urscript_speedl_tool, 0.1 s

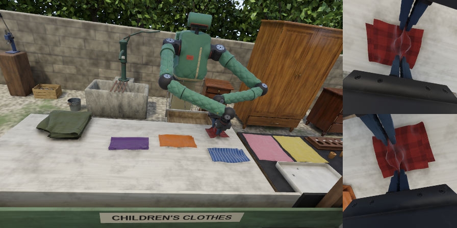R 448 719 1081, -3 96 26, 99 0 12, 4. L 433 716 1167, 3 97 -25, -99 0 -11, 5. Base. Camera 1565, 6 48 87, 99 -12 0

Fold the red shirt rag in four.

speedl(in_tool([0.042, -0.019, -0.156, -0.08, 0.00, 0.30]), a=5) # right
rq_move(255) # right
speedl(in_tool([0.026, -0.003, -0.146, -0.11, -0.01, 0.28]), a=5) # left
rq_move(255) # left
set_base([0.000, 0.000, 0.00])
